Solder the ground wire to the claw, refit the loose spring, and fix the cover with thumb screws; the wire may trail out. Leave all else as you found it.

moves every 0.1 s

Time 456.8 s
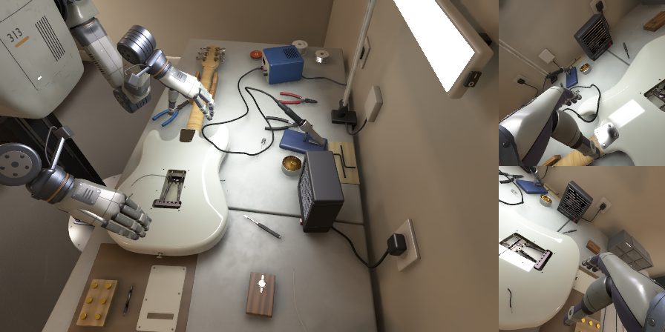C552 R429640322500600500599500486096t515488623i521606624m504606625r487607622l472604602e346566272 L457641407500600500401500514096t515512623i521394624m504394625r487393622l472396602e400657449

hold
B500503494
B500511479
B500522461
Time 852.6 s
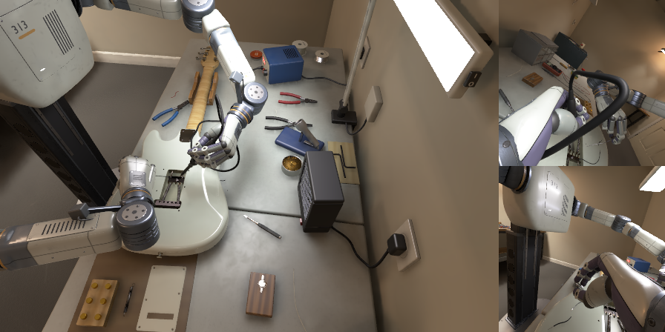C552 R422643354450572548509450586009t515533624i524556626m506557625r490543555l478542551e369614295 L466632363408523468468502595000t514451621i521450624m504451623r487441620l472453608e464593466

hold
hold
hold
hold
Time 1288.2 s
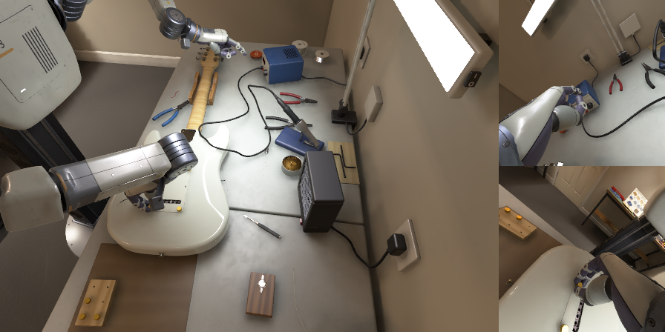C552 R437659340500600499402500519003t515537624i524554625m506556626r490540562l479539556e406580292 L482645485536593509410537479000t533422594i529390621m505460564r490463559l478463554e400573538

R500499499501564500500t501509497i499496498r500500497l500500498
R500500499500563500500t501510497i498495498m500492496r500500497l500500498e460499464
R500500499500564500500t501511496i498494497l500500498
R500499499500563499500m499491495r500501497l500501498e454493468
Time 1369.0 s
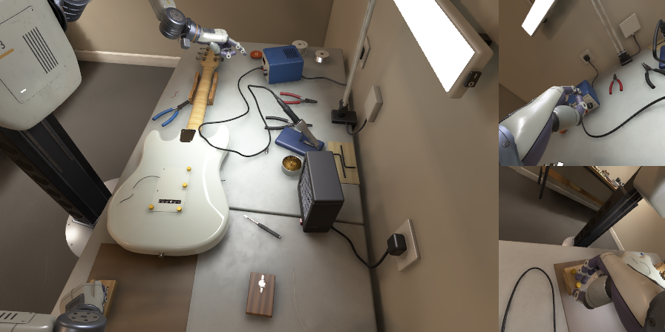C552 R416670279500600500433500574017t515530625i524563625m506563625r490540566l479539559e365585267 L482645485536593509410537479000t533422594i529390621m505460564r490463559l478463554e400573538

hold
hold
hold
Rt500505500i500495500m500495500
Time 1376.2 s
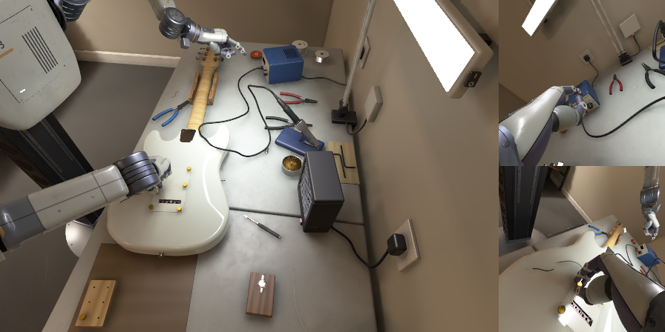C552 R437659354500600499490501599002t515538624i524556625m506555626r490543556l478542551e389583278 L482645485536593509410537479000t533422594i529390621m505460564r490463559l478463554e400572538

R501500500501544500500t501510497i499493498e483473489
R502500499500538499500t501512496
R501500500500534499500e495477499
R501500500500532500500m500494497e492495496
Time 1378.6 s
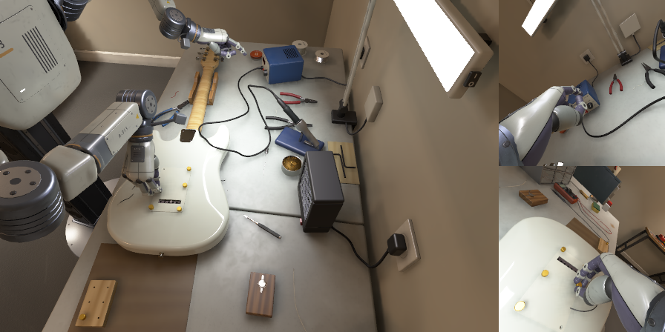C552 R437659355501600500496500400002t514537624i524554625m506554626r490543556l478542551e415593305 L482645485536593509410537479000t533422594i529390621m505460564r490463559l478463554e400572538

R500500500500500500500
hold
hold
hold
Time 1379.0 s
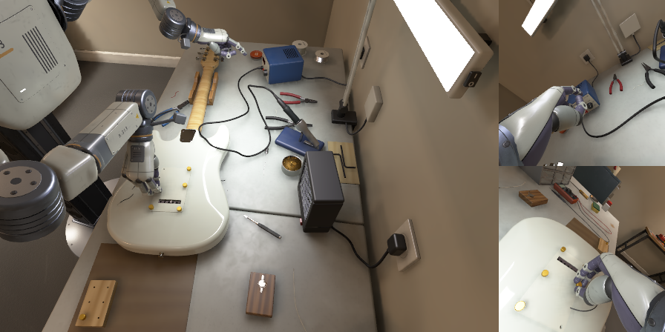C552 R437659355502600500496500400001t514538624i524554625m506554626r490543556l478542551e415593306 L482645485536593509410537479000t533422594i529390621m505460564r490463559l478463554e400572538

R500500500500500500500
hold
hold
hold
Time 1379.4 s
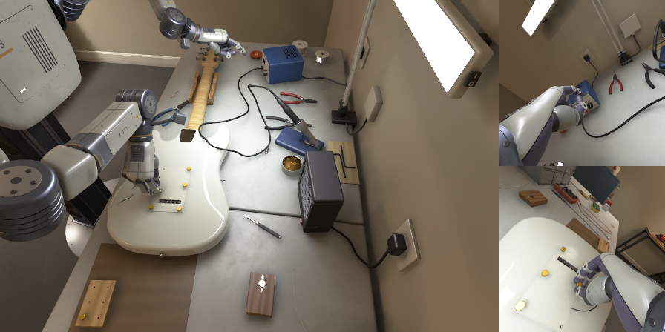C552 R437659355502600500496500400001t514538624i524554625m506554626r490543556l478542551e415593306 L482645485536593509410537479000t533422594i529390621m505460564r490463559l478463554e400572538

R501500499500499501500t502509497i498496498m500497498
R501500498500498502500t501503499i500499499m500499499e501492499
R501500498500497501500t500499500i500501500m500501500e502488500
R501500499500494500500t500497500i500503500m500504500e503482500
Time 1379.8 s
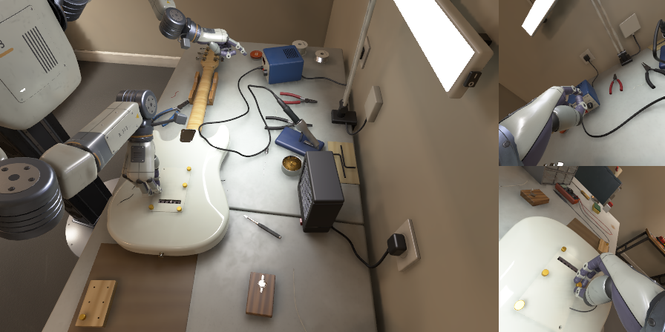C552 R437659355500600500498500400004t514536624i524555625m506555625r490543556l478542551e415591306 L482645485536593509410537479000t533422594i529390621m505460564r490463559l478463554e400572538

R501500500500476500500t500496499i500507500m500507500e503470500
R500500500500456500500t501494500i500508500m500509500r500500503l500499501e499462494
R499500500500443500500m500505500r500499504l501498505
R498500499500439500500t500499500i500502500r500496505l500498504
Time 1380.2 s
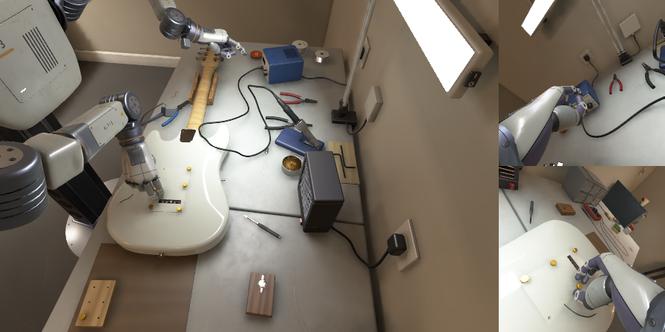C552 R438659355501600500542500409018t515530624i524563625m506563625r490543558l478541553e415580304 L482645485536593509410537479000t533422594i529390621m505460564r490463559l478463554e400573538

R499500499500438500500t500501500m501499500r500498506l501499506
R499500499500438500500r500500504
R499500500500439500500r500501503l501499504
R499499500500439500500r500500502l500500502e451495451
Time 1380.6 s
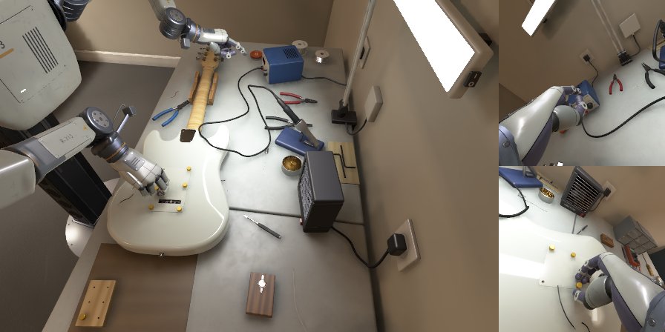C552 R437659355500600500594500467017t515531624i524563625m507563625r490541564l479539559e404572290 L482645485536593509410537479000t533422594i529390621m505460564r490463559l478463554e400573538

R499499499500439500500l500500501e446503452
R500500498501439500500i499500500
R501500498501439499500e475468487
R501500500501442500500
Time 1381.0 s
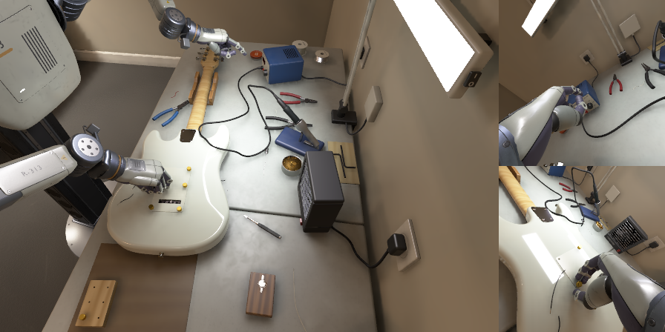C552 R437659354500600499590501544017t515531624i524563625m507563625r490541566l479539560e388568278 L482645484536593509410537479000t533422594i529390621m505460564r490463559l478463554e400572538

R502499500501457500500e510452519
R503498499501475500500
R502499499501486500500e507484512
R501500499500489500500e507490510
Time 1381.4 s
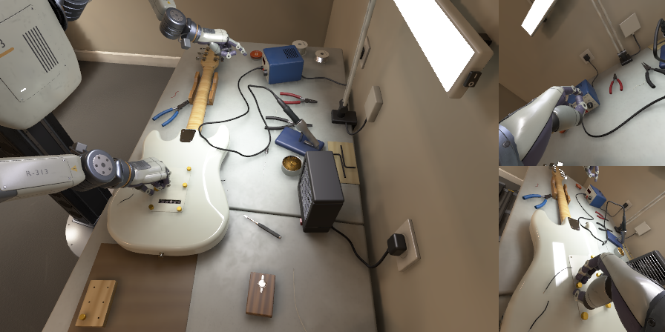C552 R437659354500600500564500577017t515531624i523563625m507563625r490541566l479539560e392554284 L482645485536593509410537479000t533422594i529390621m505460564r490463559l478463554e400572538

R500501499500490500500e504495506
R501500500500490500500e502498502
R501500499500490500500
R501500500500489500500e497510493
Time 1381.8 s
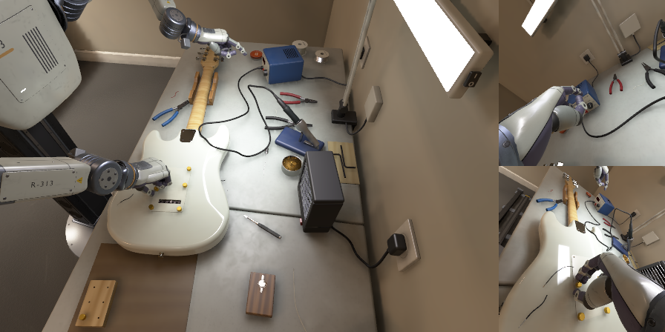C552 R437659354500600500553500585017t515531624i523563625m507563625r490541566l479539560e393553285 L482645485536593509410537479000t533422594i529390621m505460564r490463559l478463554e400572538

R500500500500489500500
R500500501500489500500
R500500500500489500500
R500500499500484500500
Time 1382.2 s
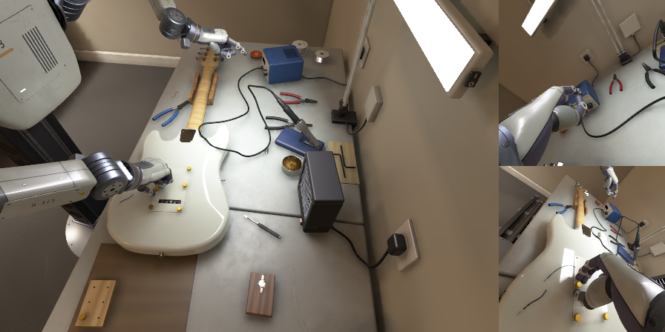C552 R437659354500600500541500591017t515531624i523563625m507563625r490541566l479539560e389562280 L482645485536593509410537479000t533422594i529390621m505460564r490463559l478463554e400572538

R500500500500473500500
R500500500500462500500
R500500500500453500500e515533507
R501500500500446500500
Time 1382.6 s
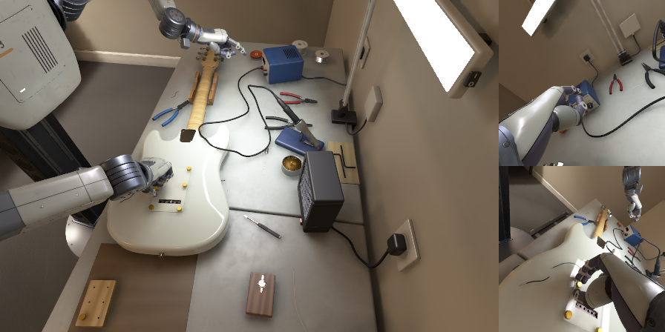C552 R437659354500600499499501600017t515531624i523563625m507563625r490541566l479539560e389576278 L482645484536593509410537479000t533422594i529390621m505460564r490463559l478463554e400572538

R501500500500441500500e535515526
R500501501500438500500
R500500500500438500500e540504538
R501499501500437500500
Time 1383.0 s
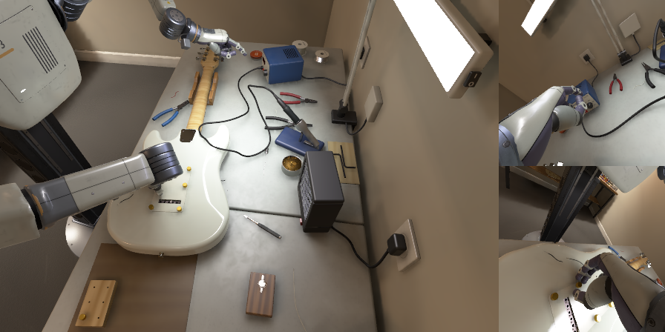C552 R437659354501600500430500572017t515531624i523563625m507563625r490541566l479539560e402581288 L482645485536593509410537479000t533422594i529390621m505460564r490463559l478463554e400573538

R501500500499437500500e535495542
R500501500499438500500
R500501500498438499500e526492538
R500501500499438499500
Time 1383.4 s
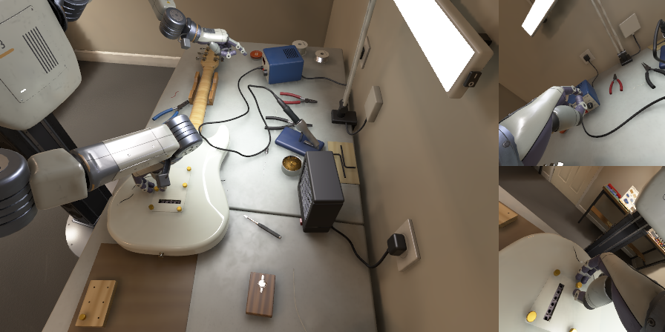C552 R438659355500600501400500501017t515531624i523563625m507563625r490541566l479539560e414580303 L482645485536593509410537479000t533422594i529390621m505460564r490463559l478463554e400573538

R500500500499437499500e517485531
R500500500499438500500
R500499500498452500500
R500499500499473500500
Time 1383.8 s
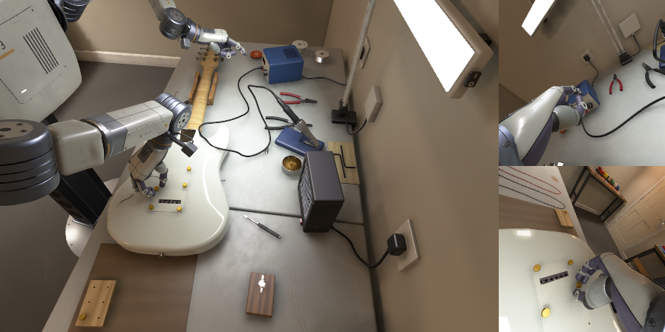C552 R438659355500600500427500432017t515531624i523563625m507563625r490541566l479539560e419576312 L482645485536593509410537479000t533422594i529390621m505460564r490463559l478463554e400573538

hold
hold
hold
R501501500500502500500t500504500i500496500m500495500
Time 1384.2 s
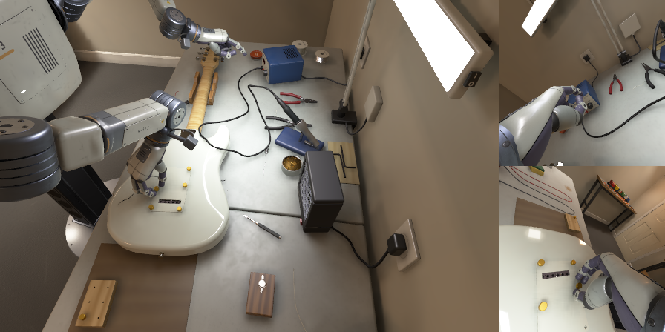C552 R438659354500600500433500426017t515531624i523563625m507563625r490541566l479539560e419575312 L482645485536593509410537479000t533422594i529390621m505460564r490463559l478463554e400573538

R501501500500503500500
R501501500500503500500t500504500i500496500m500495500
R500500500500503500500t500504500i500496500m500495500
Rt500504500i500496500m499500500
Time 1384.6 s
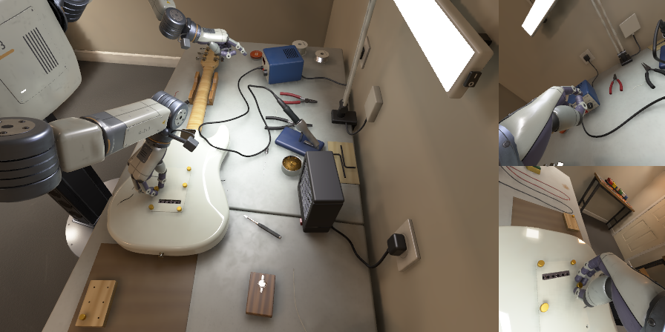C552 R438659354500600500430500428008t515535624i523558625m507558626r490541566l479539560e419576312 L482645485536593509410537479000t533422594i529390621m505460564r490463559l478463554e400573538

R500500500500506500500t500499500i500495500m500500499
R500500500500524500500i500495500e498503495
R500500500500544500500i500495500
R500500499500557500500t500506499i500499499m500497499
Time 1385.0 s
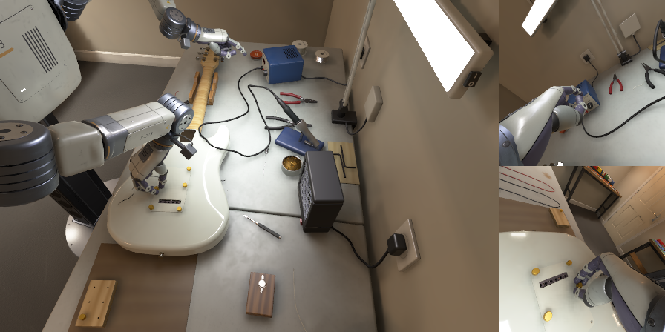C552 R438659354500600499414500449007t515534624i524554626m507559625r490541566l479539560e418577310 L482645485536593509410537479000t533422594i529390621m505460564r490463559l478463554e400572538

R500501499501561500500t501511497i499497498m499495498r500500498l500500498e485511471
R500500500501561500500t501514495i498496497m499493497r500500497l501500497
R500499500500561500500t501508498i499498499m499495498r500500497e476504464
R499499500500560500500i499497499r500500497l501501497
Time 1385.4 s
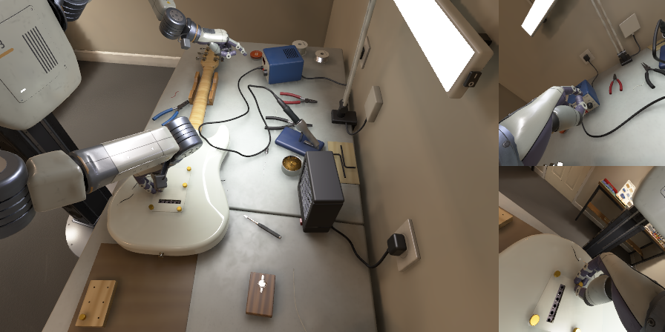C552 R438659354500600500403500525002t515538624i523553625m506558625r490541563l479539557e411581299 L482645485536593509410537479000t533422594i529390621m505460564r490463559l478463554e400573538

R500499500500561500500r500500497e467499460
R500500500501561499500t500507498m500494498l500500498
R500500501501561499500r500501497l500500498e461494462
R500500501501562499500
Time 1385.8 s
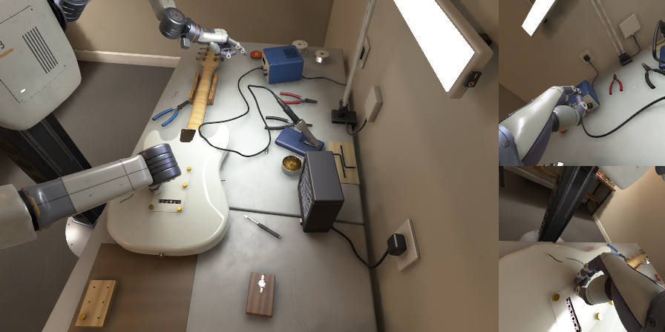C552 R437659354501600499449501586002t516538624i524554625m506558625r490541560l479540554e398580284 L482645485536593509410537479000t533422594i529390621m505460564r490463559l478463554e400572538

R501499501500561500500r500501497l500501498e466482474
R502499501501554500500l500501498
R502500501501546500500t499507498r500501498e485471492
R502500500500540499500t499509497i499495498m500494497l500501499
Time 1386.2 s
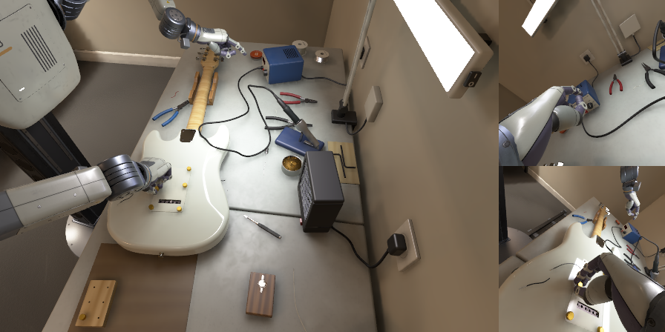C552 R437659354500600500517500598003t516538624i524554625m506557625r490542557l478541552e387573277 L482645485536593509410537479000t533422594i529390621m505460564r490463559l478463554e401572538

R503500500500532499500t499511496m500494497r499501499
R503499500500523499500t499512496i499494498m500493497
R502500500500517500500i498495498e511469516
R502500499500515500500
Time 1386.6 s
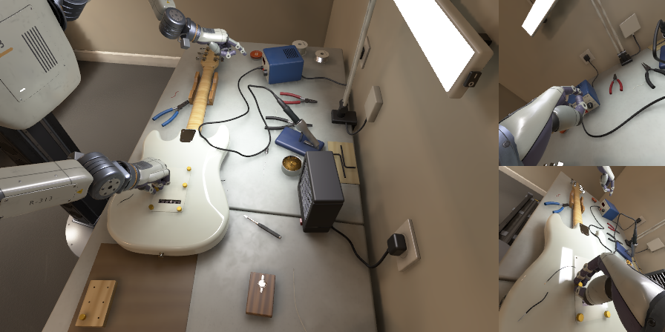C552 R437659354500600500550500587002t515538624i524553625m506557625r490543556l478542551e390559281 L482645485536593509410537479000t533422594i529390621m505460564r490463559l478463554e400572538

R501500500500515500500
R502500500499515500500
R502500499499515499500
R502500499499516499500t500511496i500497499m500494497
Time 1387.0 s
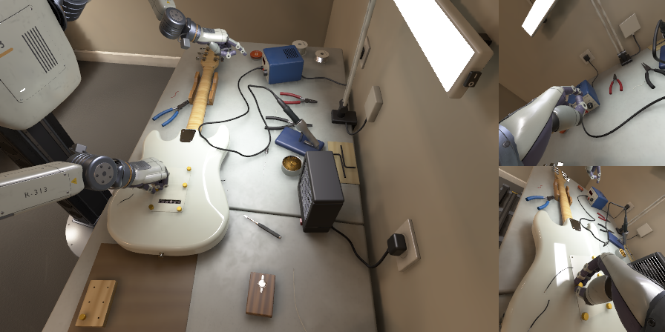C552 R437659355500600500565500576002t514538624i523553625m506557625r490543556l478542551e386566277 L482645484536593509410537479000t533422594i529390621m505460564r490463559l478463554e400572538

R502500499499526500500t501512496m499493497e486536487
R502500499499540500500
R502500499500552500500e502545501
R502500499500558499500t500508497i499498499m500495497
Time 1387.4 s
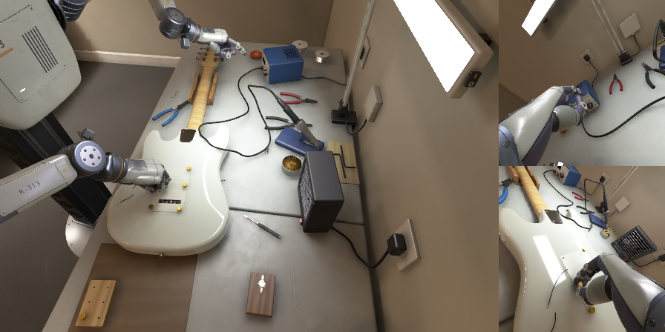C552 R437659355499600499592501540002t515538624i524553625m506557625r490543556l478542551e382581274 L482645485536593509410537479000t533422594i529390621m505460564r490463559l478463554e400572538

R503500500500561499500t500509497i499497499m500494497e533534523
R503500500500562499500t500510496i498496498
R503500499500562500500t500512496i498495498e546524540
R502500499499562500500i499496499e545522544
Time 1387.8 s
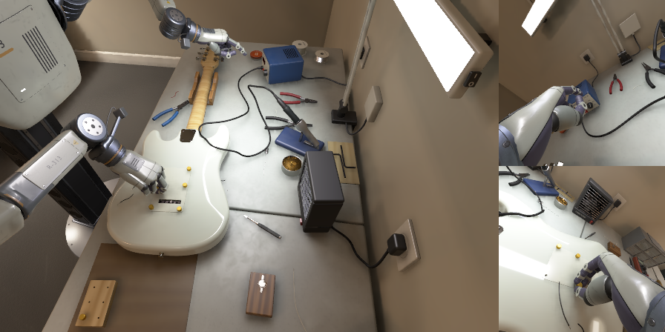C552 R437659355501600501593500464002t514537624i523552625m506556625r490543556l478542551e395594284 L482645485536593509410537479000t533422594i529390621m505460564r490463559l478463554e400573538

R501500499499562501500t501513496e545506547
R501500499499561501500t501514495i499497499e542490546
R501500499499561501500e539473544
R501500499499561502500e532466539
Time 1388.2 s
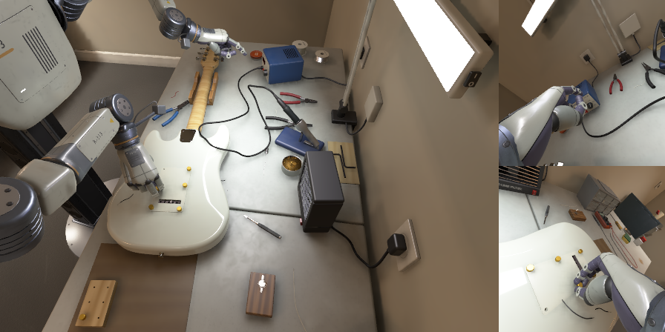C552 R438659355501600501541501409002t514537624i523552625m506556625r490543556l478542551e411592300 L482645485536593509410537479000t533422594i529390621m505460564r490463559l478463554e400573538

R500499499499551501500e523468531
R500499498499530501500
R500499498499511501500
Rt502511496
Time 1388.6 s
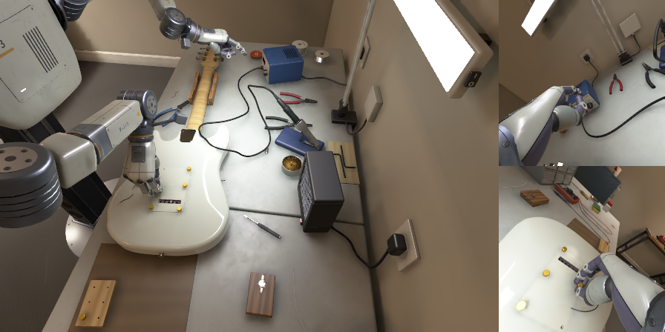C552 R438659355501600500496500400002t513538624i523552625m506557625r490543556l478542551e417585307 L482645485536593509410537479000t533422594i529390621m505460564r490463559l478463554e400573538

Rt502513496
R500500500500500500500m500494497
hold
hold
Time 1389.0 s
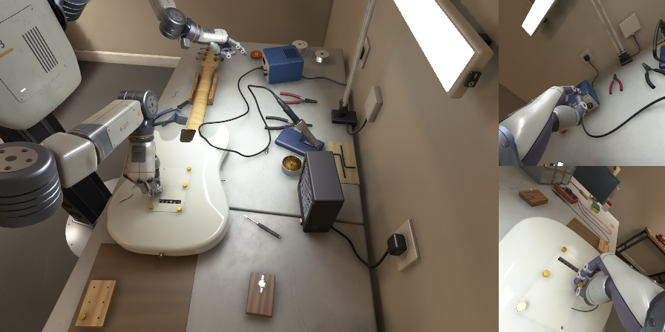C552 R438659355501600500496500400002t513538624i523552625m506557625r490543556l478542551e417585308 L482645485536593509410537479000t533422594i529390621m505460564r490463559l478463554e400572538

hold
R500500500500500500500
hold
hold
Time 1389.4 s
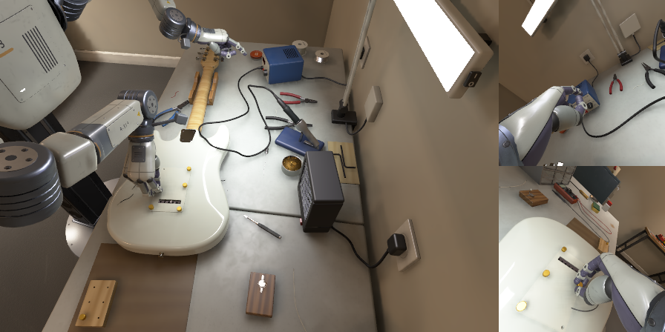C552 R438659355502600500496500400002t514538624i523553625m506557625r490543556l478542551e417585308 L482645485536593509410537479000t533422594i529390621m505460564r490463559l478463554e400572538

hold
Rt502512496
R500500499500499501500t501506498i500498499m500497498
R500499498500498501500t500499500i500501500m500501500e501491501
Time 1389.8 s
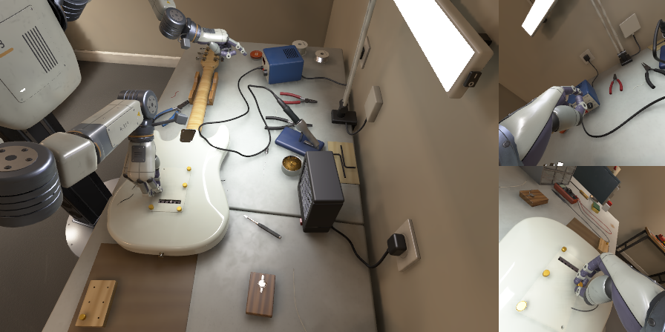C552 R438659355501600500496500400002t514538624i523553625m506557625r490543556l478542551e417585308 L482645485536593509410537479000t533422594i529390621m505460564r490463559l478463554e400572538

R500499498500497501500t500498500i500502500m500502500e501489501
R500499499500494500500t500496500i500505500m500505500e502486503
R499500500500476500500t501495499i500509500m500506500r500499502l500499502
R499501500500456500500i500508500m500503500r500499504l501498503e495478491
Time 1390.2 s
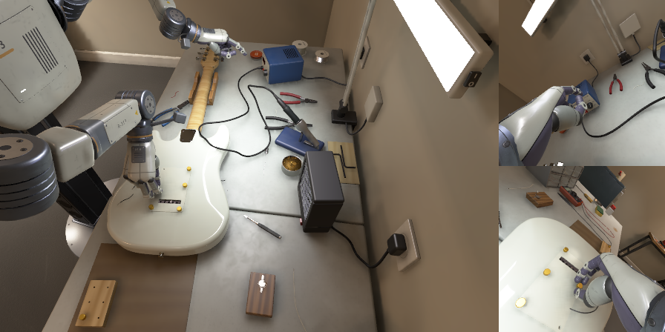C552 R438659355501600500507500400012t514533624i524558625m506562625r490542556l478542552e417580308 L482645485536593509410537479000t533422594i529390621m505460564r490463559l478463554e400573538

R499500500500442500500t501498500r501497505l501498506e488479480
R499500500500439500500r500499506l500500504
R499500499500439500500l500500503
R499499499500438500500m501500500r500501503l500500502
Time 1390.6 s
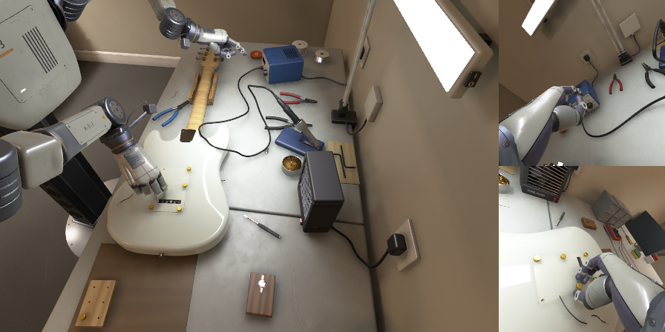C552 R438659355500600500574500433017t514531624i524563625m506563625r490540563l478540557e411572299 L482645485536593509410537479000t533422594i529390621m505460564r490463559l478463554e400573538

R499499500500439500500r500500502e459492452
R499500500500439500500r500500502e448507445
R499500499500439500500l501500501e445512450
R500500498501439499500
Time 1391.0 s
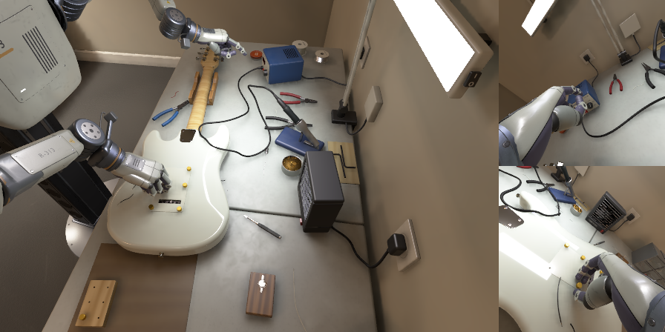C552 R437659355499600499600501505017t514531624i524563625m507563625r490540566l478540559e395572282 L482645485536593509410537479000t533422594i529390621m505460564r490463559l478463554e400573538

R501500499501439500500l501499501
R501500500501442500500
R502499500501457500500
R503498499501474500500
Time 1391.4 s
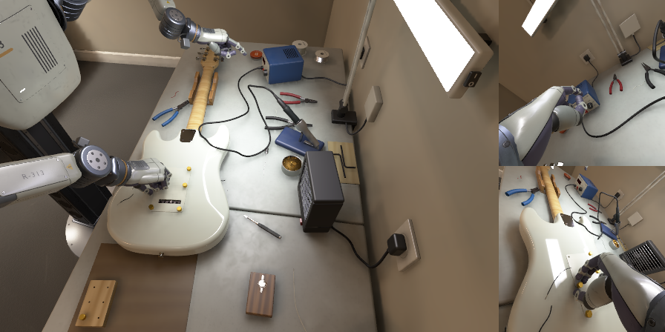C552 R437659355500600499571500570017t514531624i524563625m507563625r490540566l479539560e390558282 L482645485536593509410537479000t533422594i529390621m505460564r490463559l478463554e400572538

R502499498501486500500e509481514
R501500498500490500500e505490508
R500500499500490500500e503497504
R501500500500490500500e502498503
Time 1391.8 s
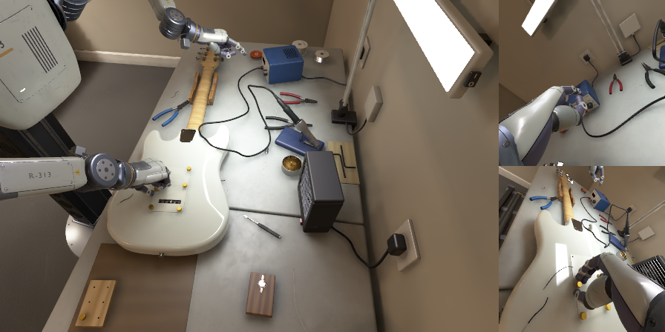C552 R437659354500600500559500581017t514531624i524563625m507563625r490540566l479539560e393553286 L482645485536593509410537479000t533422594i529390621m505460564r490463559l478463554e400573538

R502500500500490500500e500503499
R501500500500490500500e497509494
R500500500500489500500e493518487
R499500500500489500500
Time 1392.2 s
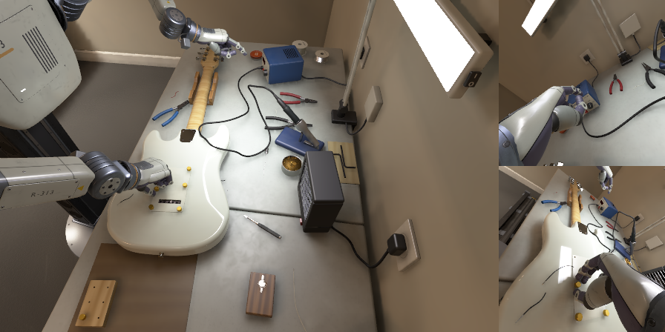C552 R438659354500600500548500588017t514531624i524563625m507563625r490540566l479539560e392555284 L482645485536593509410537479000t533422594i529390621m505460564r490463559l478463554e400572538

R499500500500489500500
R500500500500486500500
R500500500500475500500
R501500499500464500500
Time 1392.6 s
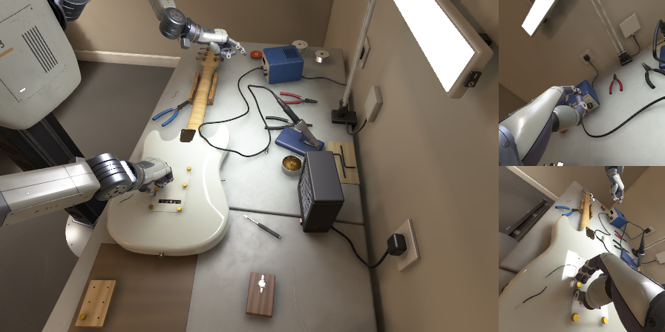C552 R437659354500600499530501595017t514531624i524563625m507563625r490540566l479539560e388567278 L482645485536593509410537479000t533422594i529390621m505460564r490463559l478463554e400572538

R501500499500454500500
R501500500500447500500e524527515
R500501501500441500500
R500500501500439500500e540508533
